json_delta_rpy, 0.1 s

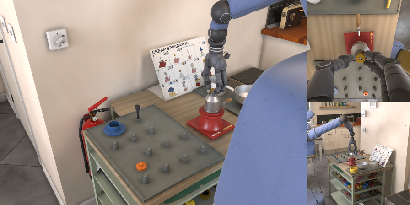R 709 -183 215, 0 0 -100, -99 -13 0, 29, tips 0 -27 177, 15 25 178, -15 25 178. Base. Camera -289 521 849, 80 -33 -51, -39 -92 -3

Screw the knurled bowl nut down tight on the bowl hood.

{"arm": {"position": {"x": -0.4, "y": 0.7, "z": 0.1}, "rotation": {"roll": 0.0, "pitch": 0.0, "yaw": 10.8}}}
